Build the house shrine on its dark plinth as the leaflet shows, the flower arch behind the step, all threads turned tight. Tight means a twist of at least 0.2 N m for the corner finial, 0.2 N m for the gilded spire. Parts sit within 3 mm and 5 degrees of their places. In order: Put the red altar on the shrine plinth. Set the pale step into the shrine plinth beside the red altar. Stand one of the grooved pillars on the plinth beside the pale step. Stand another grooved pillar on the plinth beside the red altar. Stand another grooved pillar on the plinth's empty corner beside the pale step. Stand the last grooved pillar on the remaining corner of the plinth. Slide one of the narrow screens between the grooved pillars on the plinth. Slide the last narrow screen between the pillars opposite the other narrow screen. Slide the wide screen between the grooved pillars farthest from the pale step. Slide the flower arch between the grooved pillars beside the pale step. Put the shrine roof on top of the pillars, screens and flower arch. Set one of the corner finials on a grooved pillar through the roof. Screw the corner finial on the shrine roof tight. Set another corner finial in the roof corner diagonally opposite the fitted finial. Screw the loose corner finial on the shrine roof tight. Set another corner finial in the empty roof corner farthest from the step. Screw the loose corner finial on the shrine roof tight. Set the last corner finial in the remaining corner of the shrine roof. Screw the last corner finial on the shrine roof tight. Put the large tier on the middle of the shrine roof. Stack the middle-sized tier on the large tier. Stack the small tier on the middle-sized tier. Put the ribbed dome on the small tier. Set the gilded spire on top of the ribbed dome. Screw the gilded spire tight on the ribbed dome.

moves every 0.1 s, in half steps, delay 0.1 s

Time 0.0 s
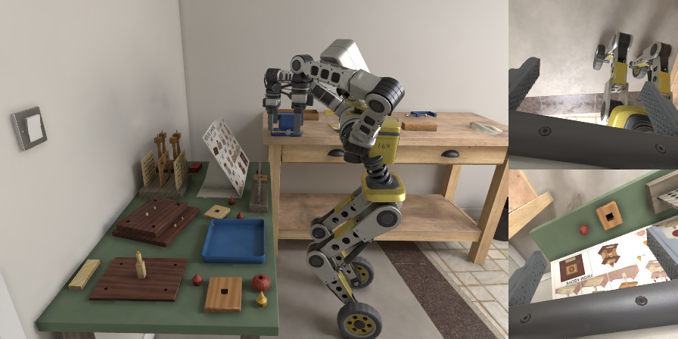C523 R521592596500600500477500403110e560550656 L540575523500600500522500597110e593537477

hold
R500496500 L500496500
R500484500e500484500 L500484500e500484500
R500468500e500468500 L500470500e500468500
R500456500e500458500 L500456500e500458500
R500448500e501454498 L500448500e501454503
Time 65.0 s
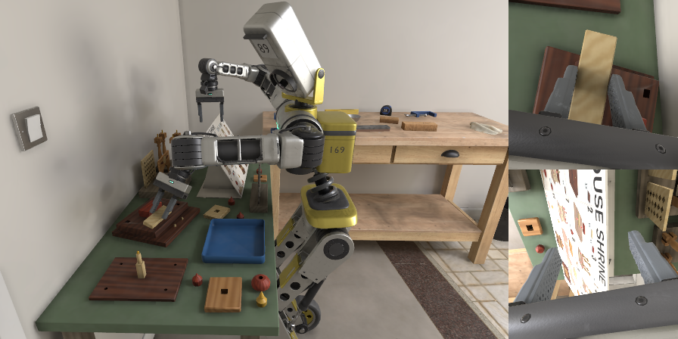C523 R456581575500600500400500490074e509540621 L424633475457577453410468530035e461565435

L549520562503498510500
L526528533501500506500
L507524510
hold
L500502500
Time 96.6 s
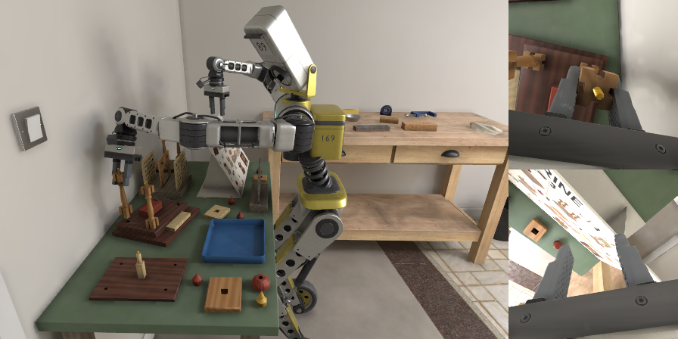C523 R459581607500600500417500556047e513540652 L392609482488593465405500531029e459560463

L500508500
L499520502498500499500
L499528502
L500530500
L498526499
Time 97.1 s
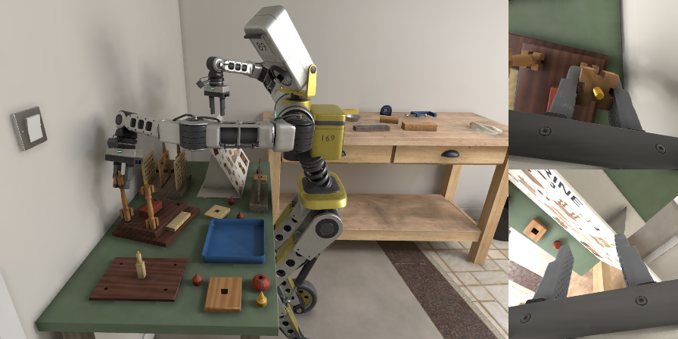C523 R459581607500600500417500557047e513540653 L392613482489593464405501531029e459562464

L501524498500500500500
L500512500
hold
hold
hold
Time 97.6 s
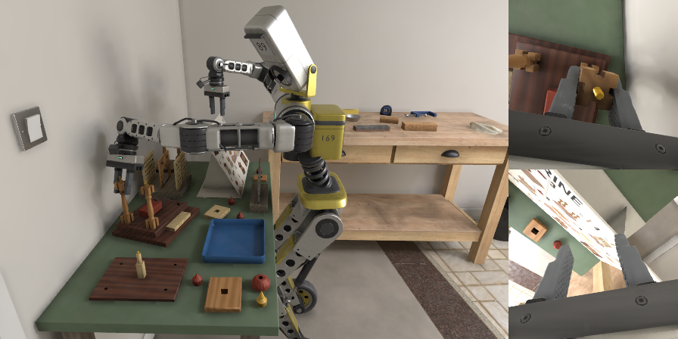C523 R459581607500600500417500557047e513540653 L392617482488592464405500531029e459564463

L500502500500500500517
hold
hold
hold
hold
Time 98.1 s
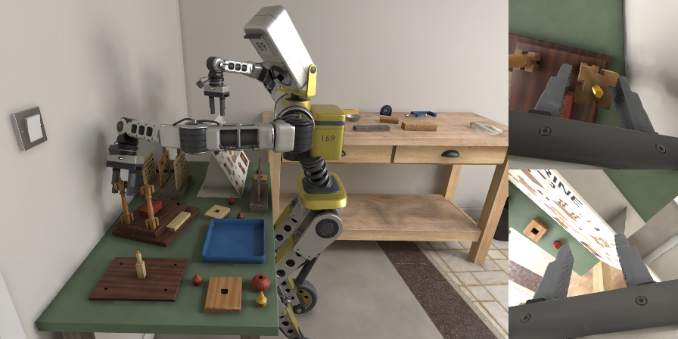C523 R459581607500600500417500557047e513540653 L392618482488592464405500531046e459564463

hold
L500484500
L500462500
L500430500
L506408499
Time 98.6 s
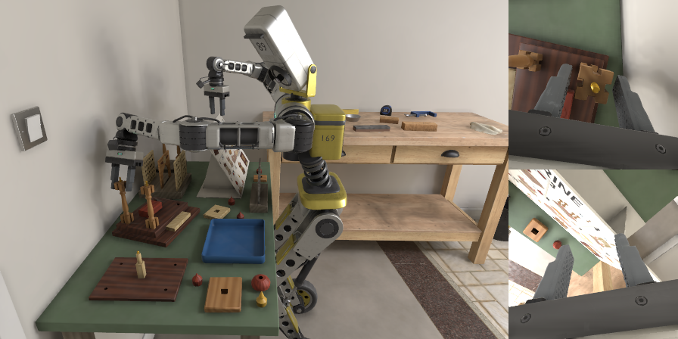C523 R459581607500600500417500557047e513540653 L392610482488592464405500531046e459560463

L533404491506500499500
L562418479512500496500
L589442468516500494500e541458395
L607464463519500493500e555460385
L618474461520498492500e566472388
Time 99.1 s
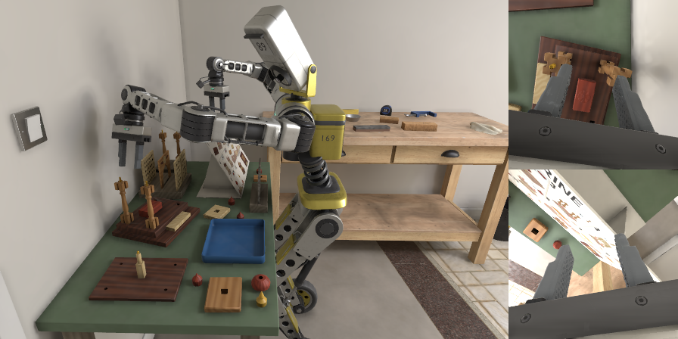C523 R459581607500600500417500556047e513540653 L409591476490596474405499531046e468548443

L619476462521498490500e573478398
L618476464521500490500e579486406
L617476462521500490500
L613478465520498492500
L602478467519498493500
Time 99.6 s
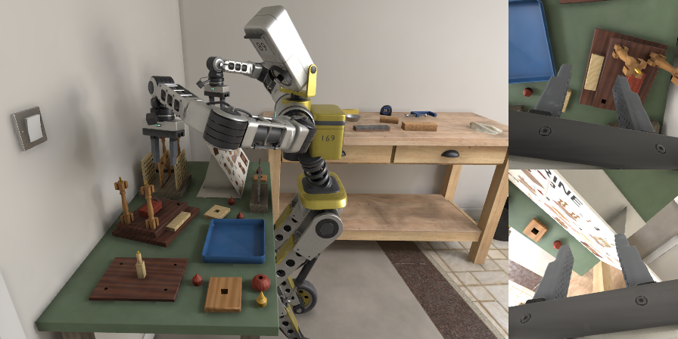C523 R459581607500600500418500557047e513540653 L437585467496600491405499531046e484546422

L576484476514500493500
L549490485509500494500
L523496494
hold
hold
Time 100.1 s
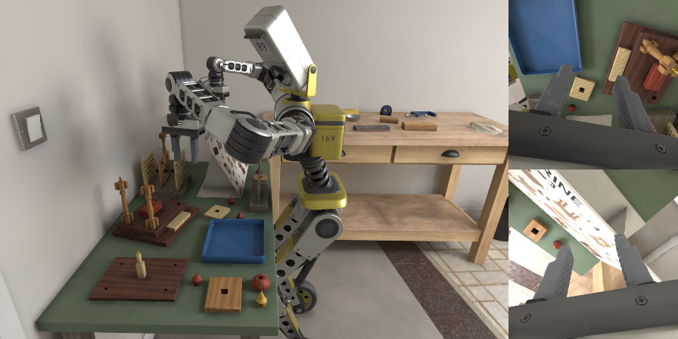C523 R459581607500600500418500557047e513540653 L452581462499600500405499530046e498550412

hold
B499500504
B496500517
L501500498 B492500536
B489500552
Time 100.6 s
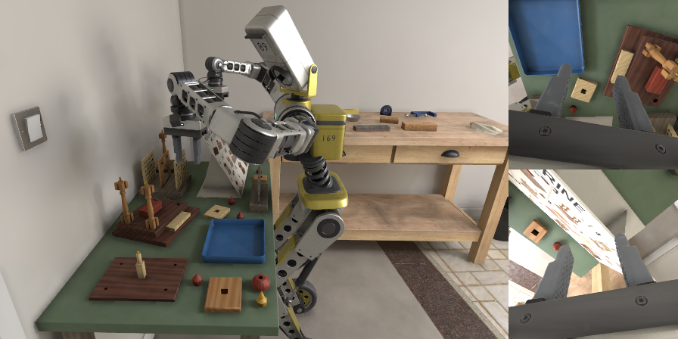C523 R457581605500600500416500554047e512540652 L455582459500600500404500527046e501550411

R500498497 L502500497 B488499561
B487499563
B488499558
B490500547
B493500532
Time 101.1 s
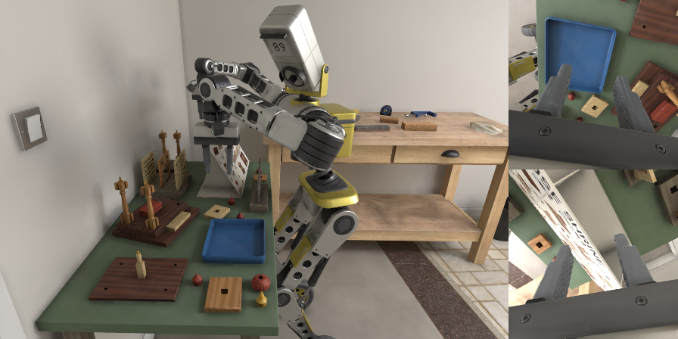C523 R449581582500600500406500533047e490540640 L482582440500600500400500504046e539550403

B497500514
R500502503 L497500503
R500502503
hold
hold
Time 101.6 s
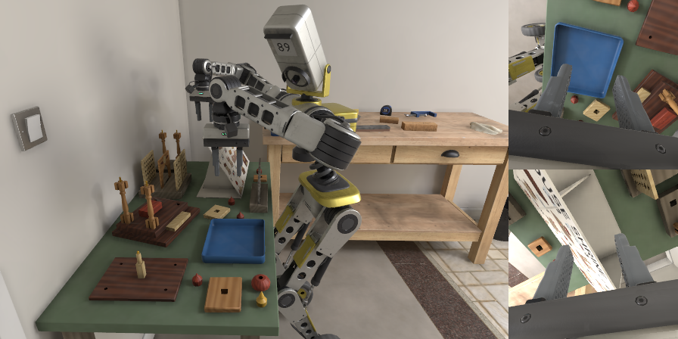C523 R449581580500600500405500531047e489540638 L484582439500600500400500502046e542550403

R490500510500498500500
R476500525500496500504
R459502547500492500500
R443506566500488500500
R430514579500486500500
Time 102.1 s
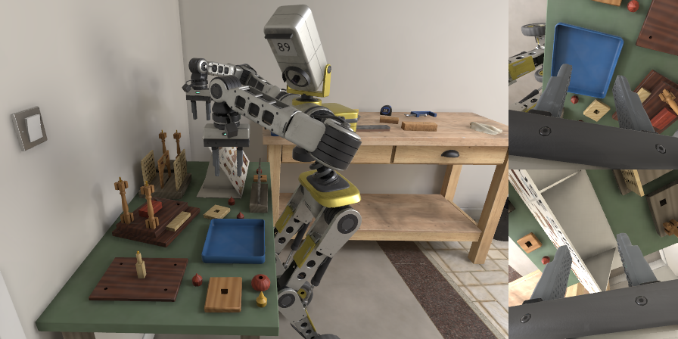C523 R441581589500600500403500525051e489543640 L484582439500600500400500502046e542550403

R424522584500486500500
R424530584500486500500e492506496
R424534584501486502500
R424534584501484502500
R424536584501484502500
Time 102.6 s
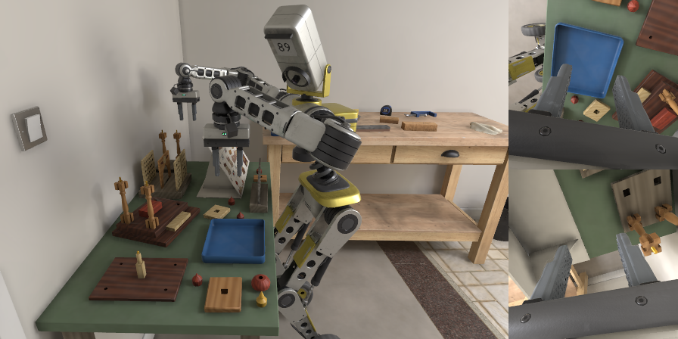C523 R420589611500600499401500512051e486546639 L484582439500600500400500502046e542550403

R427534578501486502500
R435530569501488502500
R451522551501492502500
R469514531501494502500
R485506513
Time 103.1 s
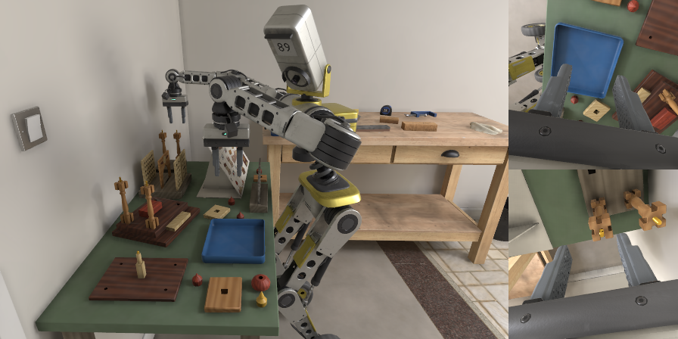C523 R407596627501600499400501503051e479548633 L484582439500600500400500502046e542550403

R495502504
hold
hold
R499514498
R497530497501502502500
R497550497
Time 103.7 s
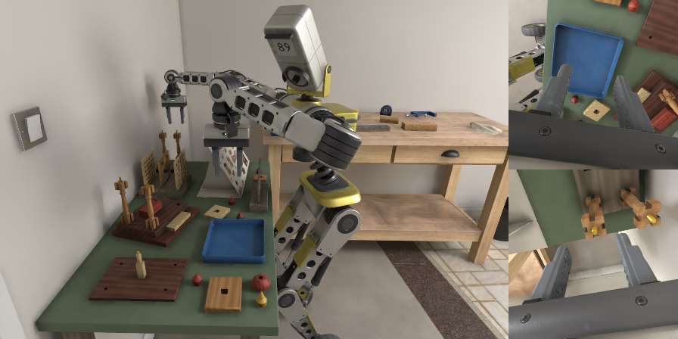C523 R405598628500600500400500502051e477549632 L484582439500600500400500502046e542550403

R497566497
R499572498
R500570500
R500554500
R500538500e496506498
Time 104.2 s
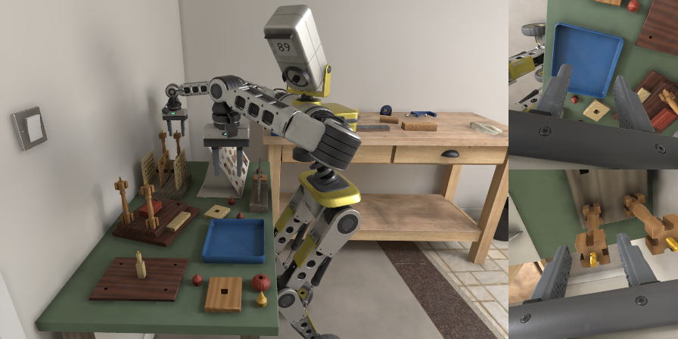C523 R405614627500600500400500503051e477554633 L484582439500600500400500502046e542550403

R500520500
hold
hold
hold
R500500500500500500460
R500500500500500500460
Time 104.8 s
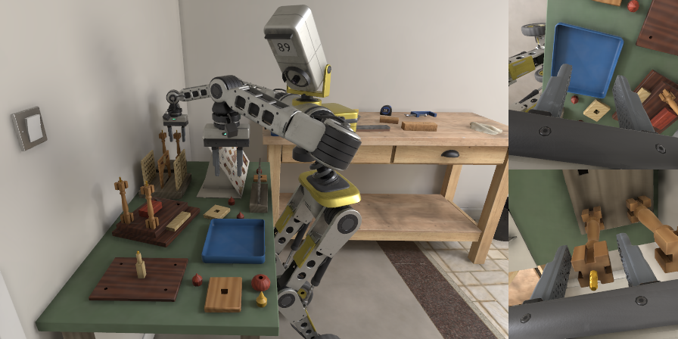C523 R405619627500600500400499503051e476555633 L484582439500600500400500502046e542550403

R500500500500500500460
R500500500500500500490
R500500500500500500490
R500500500500500500490
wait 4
R500484500
R500464497
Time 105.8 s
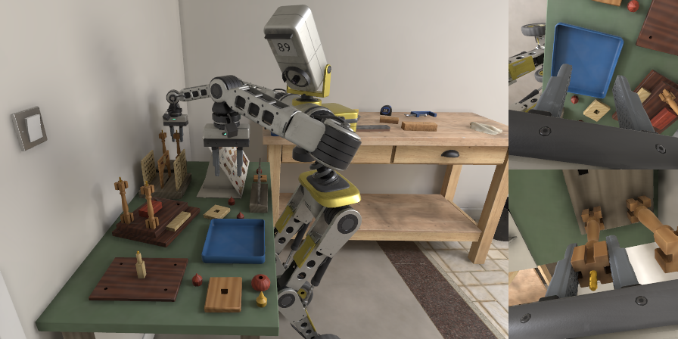C523 R405619627500600500400500503030e477555633 L484582439500600500400500502046e542550403

R504434483500502500500
R508412465
R513408437500504500500
R516414416500506500500
R519418409502506499500
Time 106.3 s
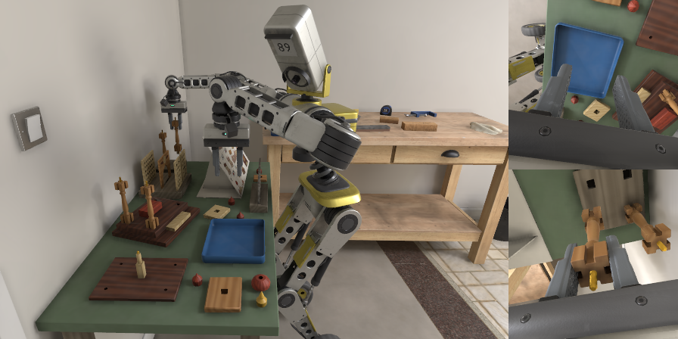C523 R407597615499600500400499506030e478547632 L484582439500600500400500502046e542550403

R519418407499506498500
R521424403499508498500e492456468
R520432398500508500500
R522454391500508500500
R524474384499508498500
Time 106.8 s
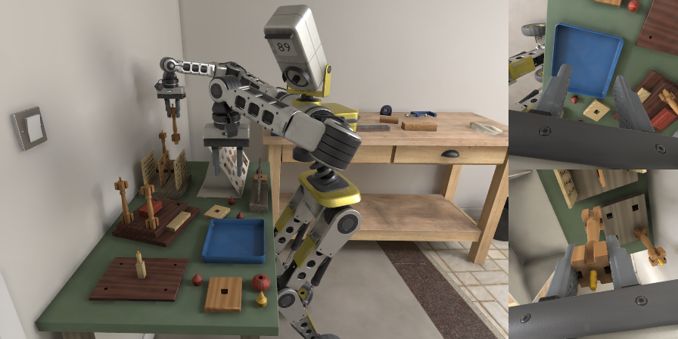C523 R412579591499600501401499512030e476538625 L484582439500600500400500502046e542550403

R524490379499508498500
R525498376500508500500e477480444
R526502377500508500500e480478438
R524500379498508501500e481480433
R524502379498508501500e480486428
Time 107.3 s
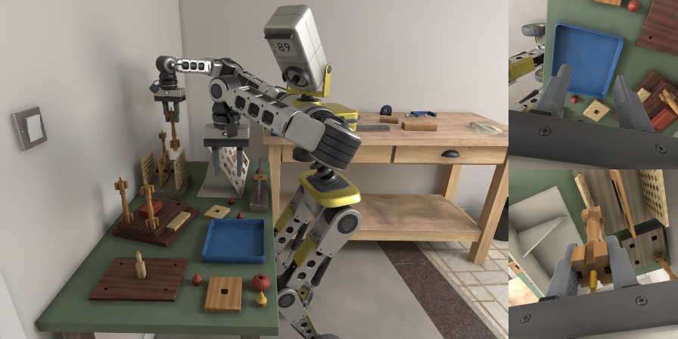C523 R420577555500600501402500520030e469531607 L484582439500600500400500502046e542550403

R524510379497508500500e480490423
R523534387499508498500
R520558398500508500500
R519578409498506501500
R518588418498506501500
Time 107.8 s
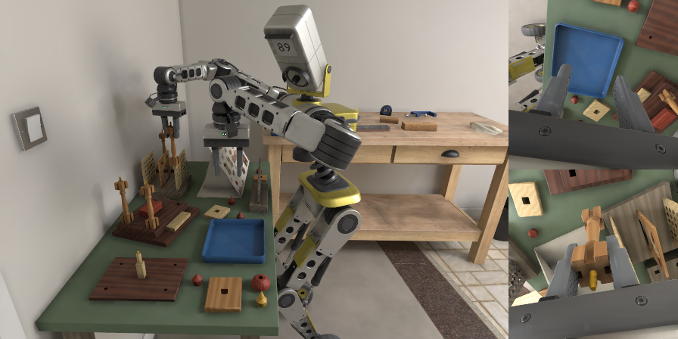C523 R426589526500600500404500527030e463533587 L484582439500600500400500502046e542550403

R515592428500506500500
R512586439500504500500
R507568461
R503544485
R500522497
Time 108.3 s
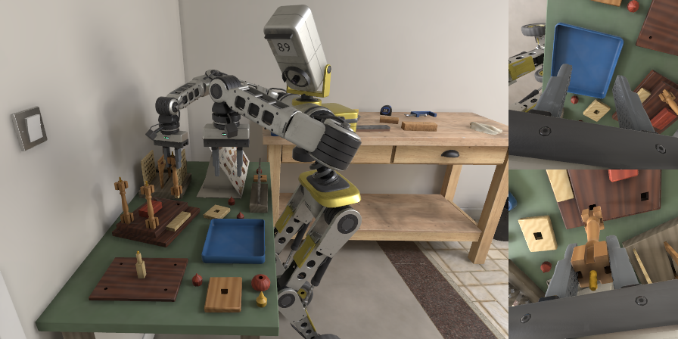C523 R428608513500600501405500530030e460542576 L484582439500600500400500502046e542550403

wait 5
R500498500
hold
hold
hold
R500510500500502500500
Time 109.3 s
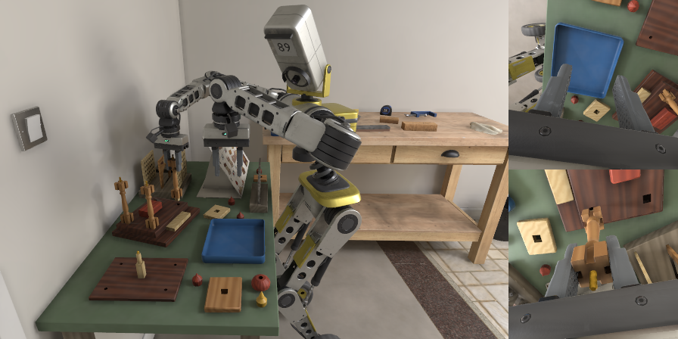C523 R428609513500600500405500530030e460543576 L484582439500600500400500502046e542550403

R500520500
R500528500e498506494
R500530500
R500526500
R500522500
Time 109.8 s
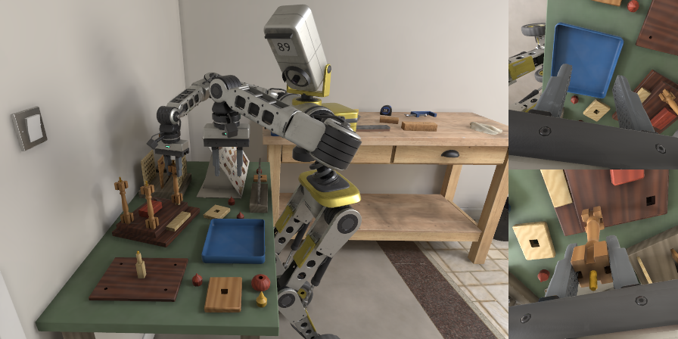C523 R428615513500600500405500531030e459544576 L484582439500600500400500502046e542550403

R500512500
hold
hold
R500500500500500500517
hold
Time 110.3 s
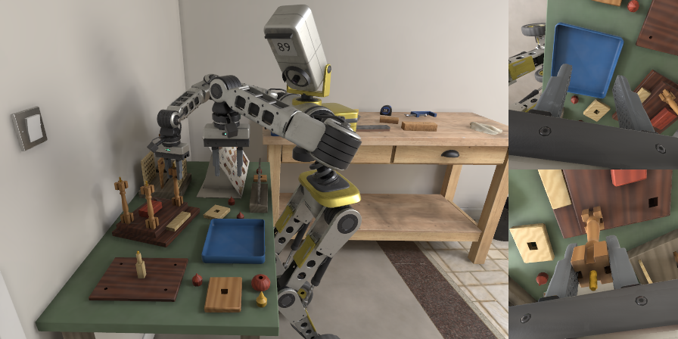C523 R428617513500600500405500531046e459546576 L484582439500600500400500502046e542550403

hold
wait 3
R500482500
R500460500
R501424504
R504400517
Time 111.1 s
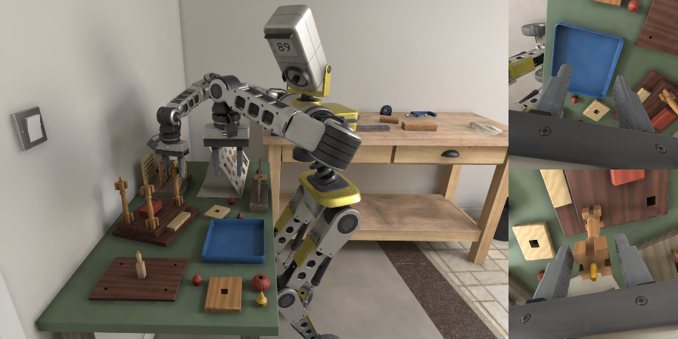C523 R428612513500600500405500531047e460542577 L484582439500600500400500502046e542550403

R515400550
R526416582
R533426603
R534434610e538464606
R535448614
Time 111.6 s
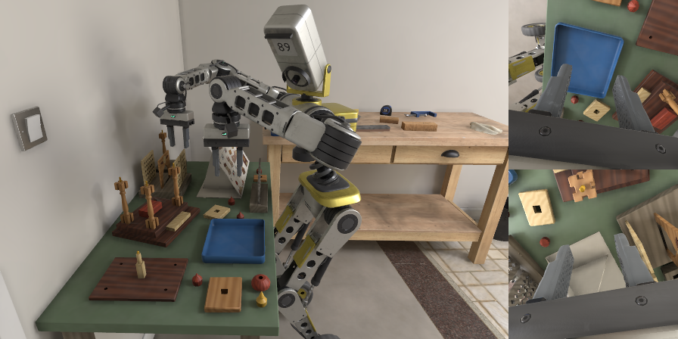C523 R434588531499600500405499531047e467530599 L484582439500600500400500502046e542550403

R538462619
R541480625
R539494626
R537500623e561532602
R536500613
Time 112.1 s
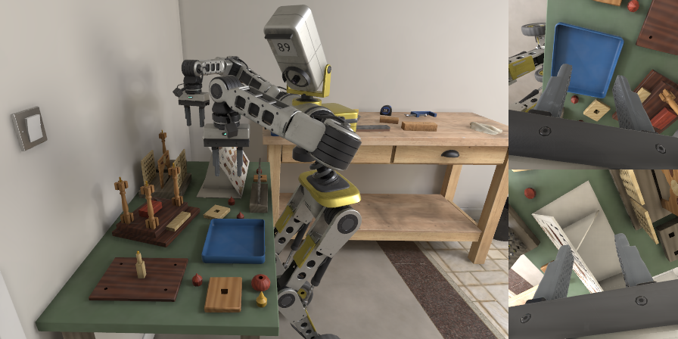C523 R444581563499600500405499531047e481534629 L484582439500600500400500502046e542550403

R529502585
R516502554
R508502525
hold
hold
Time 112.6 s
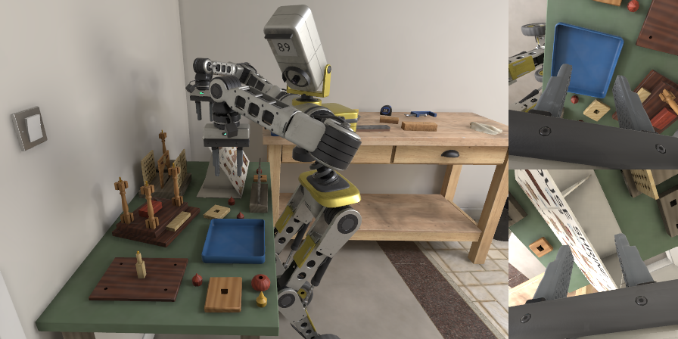C523 R450581579500600500405500531047e489540638 L484582439500600500400500502046e542550403

hold
hold
B500500499
B499500495
R498500501 B497500487
B495500478
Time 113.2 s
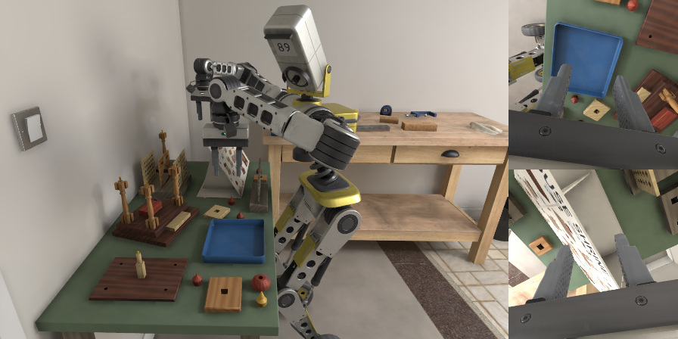C523 R451581581500600500405500532047e491540640 L483582440500600500400500504046e541550404

R501500502 B492500468
R501500501 L499500501 B490500459
B488501451
B487501444
L500500500 B485501437
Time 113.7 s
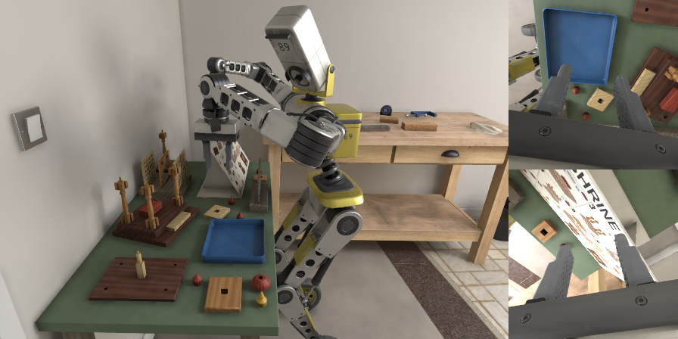C523 R463581597500600500411500545047e508540647 L476582452500600500402500517046e530550407

R502500501 B484501432
B483501427
B482501423
L499500502 B481501420
B481502418
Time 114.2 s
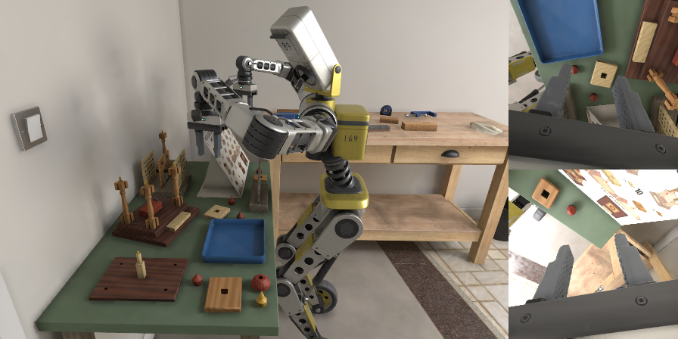C523 R497581622500600500428500570047e558540658 L466582481500600500411500546046e502550423

B481502418
R500500500 B481501418
B481501420
B482501423
L500500498 B483501427
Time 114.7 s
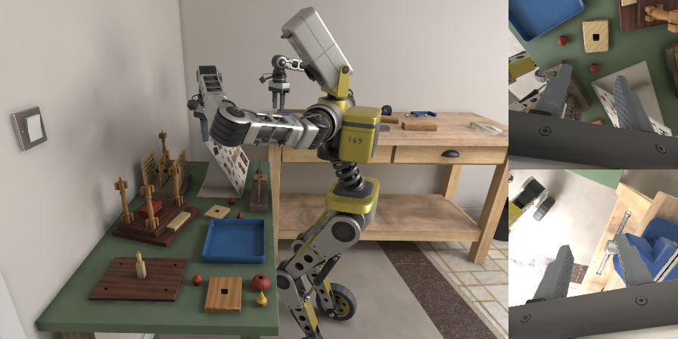C523 R537581637500600500452500588047e606540652 L465582511500600500429500570046e482550445

B484501432
B485501438
B487501445
B489501452
R498500500 B491500460
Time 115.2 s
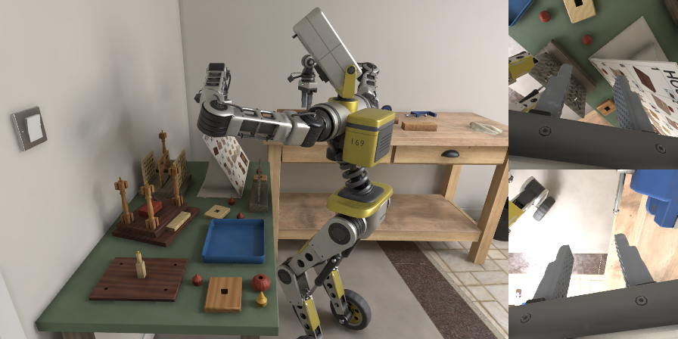C523 R567581640500600500471500596047e635540642 L470582531500600500445500583046e474550462

L500500498 B492500469
R498500500 L500500498 B494500478
R498500498 B497500487
R496500499 L498500498 B501500493
B507500489
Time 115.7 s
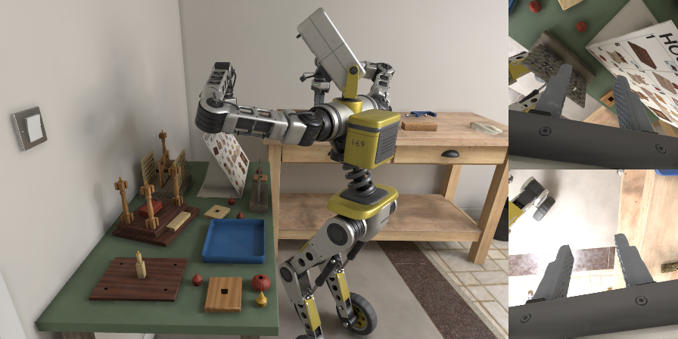C523 R579581639500600500480500598047e649540633 L473582539500600500453500588046e471550471

B515500476
R500500502 B524499460
R503502503 L501502506 B531498447
B537498437
B541498430
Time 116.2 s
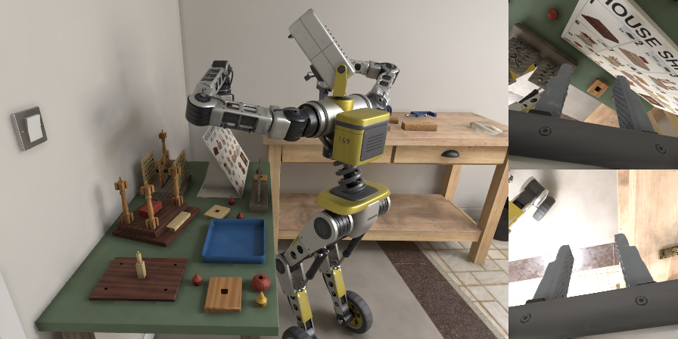C523 R589581649500600500496500600047e658540633 L469582568500600500467500594046e455550501

B544497427
B543497427
B541497431
B537498437
B532498446
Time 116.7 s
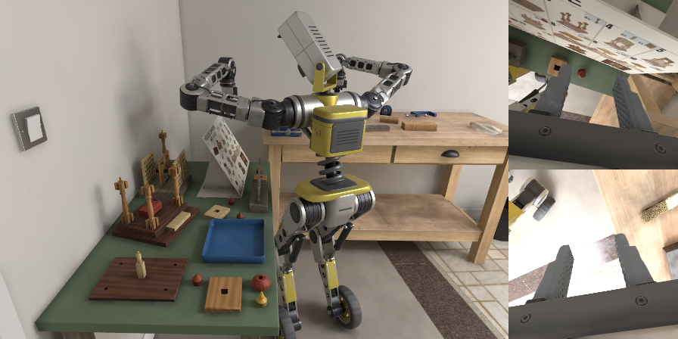C523 R609581663500600500522500598047e671540629 L472582616500600500493500600046e441550555

B525499458
B516499472
R499498498 L498498497 B507500487
hold
hold
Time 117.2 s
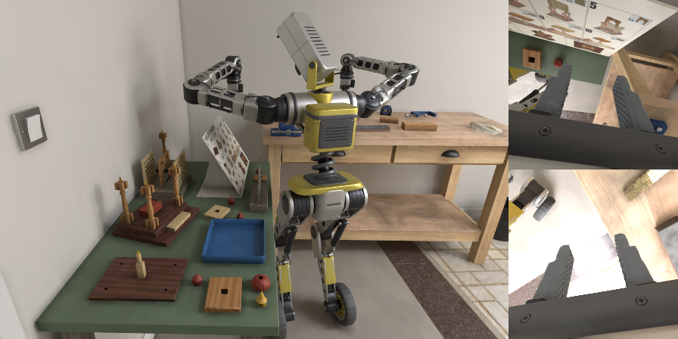C523 R617581667500600500531500595047e675540627 L476582633500600500502500600046e440550574

R497500500
hold
hold
hold
L483500498500500500504
L459500498
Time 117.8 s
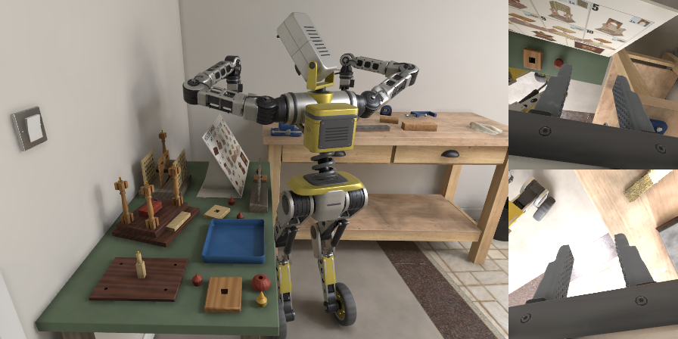C523 R616581667500600500531500595047e675540627 L475581632500600500502500600048e440550573

L425500497
L395502496
L378504494
L373508494
L370516493
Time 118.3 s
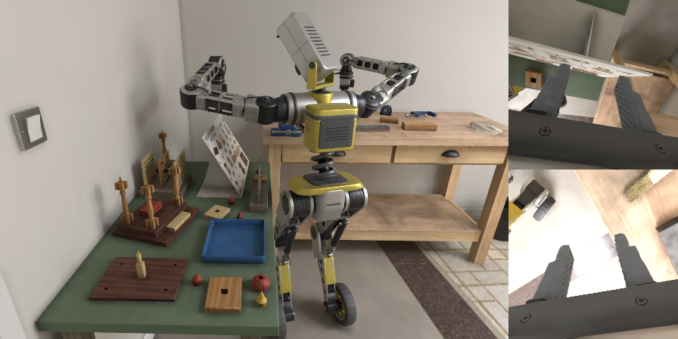C523 R616581667500600500531500595047e675540627 L451582631500600500502500600050e438555565

L370524493
L373532494e499504493
L373536494498502501500e501500504
L373534494e503498516
L376536494
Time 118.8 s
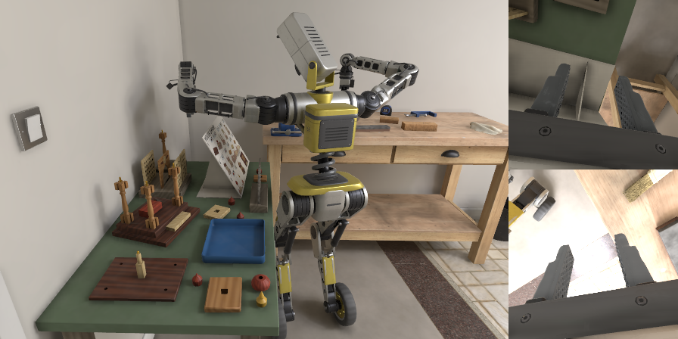C523 R616581667500600500531500595047e675540627 L416589629501600500502500600050e437556565

L390532495
L404528497
L419522499
L439516501
L462510501
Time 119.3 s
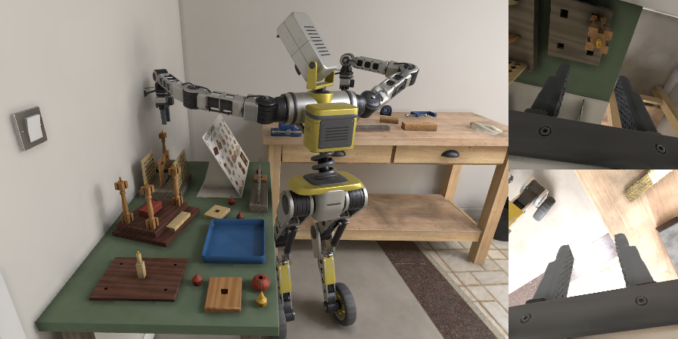C523 R616581667500600500531500595047e675539627 L392596628501600500503500600050e439555576

L483504501
hold
hold
L500514503
L501528504
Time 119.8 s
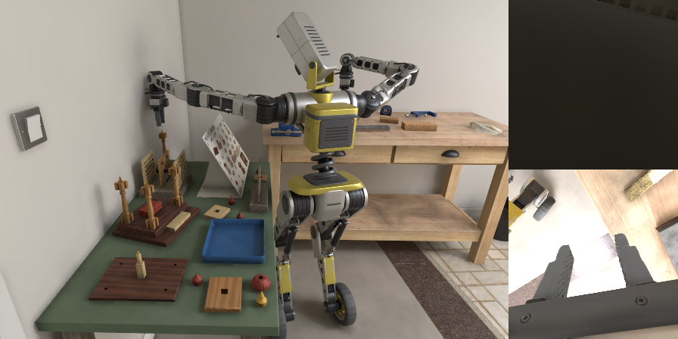C523 R616581667500600500531500595047e675539627 L387598628500600500503500600050e441555582

L501548504
L501562502502500499500
L500568500
L500566500
L501552502
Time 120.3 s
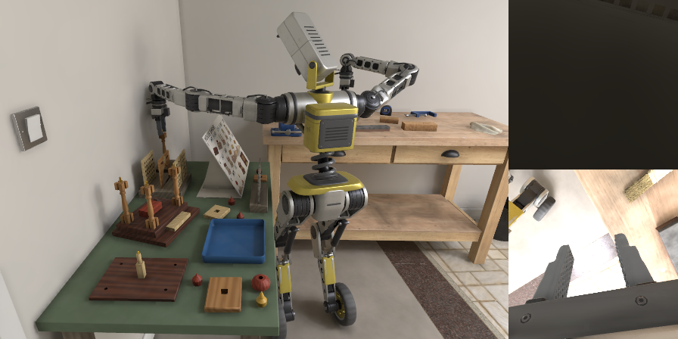C523 R616581667500600500531500595047e675539627 L387613628500600500503500600050e440562579

L500536500
L500518500
hold
hold
hold
L500500500500500500460
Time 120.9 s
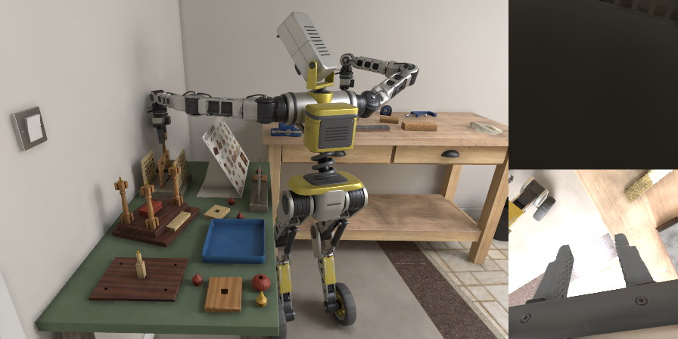C523 R616581667500600500531500595047e675539627 L387619628500600500503500600050e440564579

L500500500500500500460
L500500500500500500465
hold
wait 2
L500482500
L506462501
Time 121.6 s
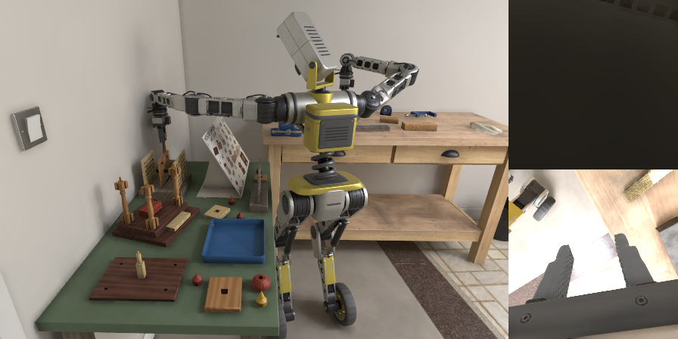C523 R616581667500600500531500595047e675539627 L387619628500600500503500600030e440564579

L534446506
L566442511
L595456515
L616474518
L627486519
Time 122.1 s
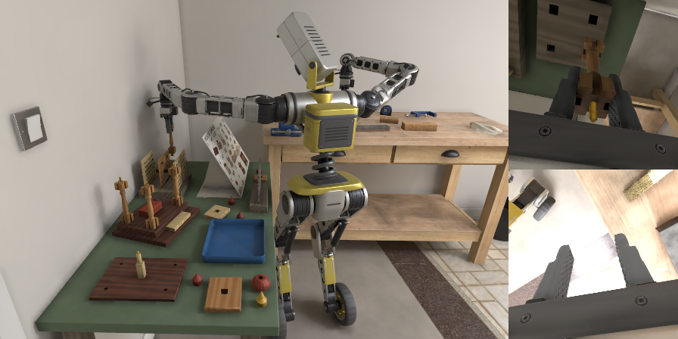C523 R616581667500600500531500595047e675539628 L403607631499600500503500600030e437561567

L632488521
L629488521e501492492
L625490519
L598492515
L566494511
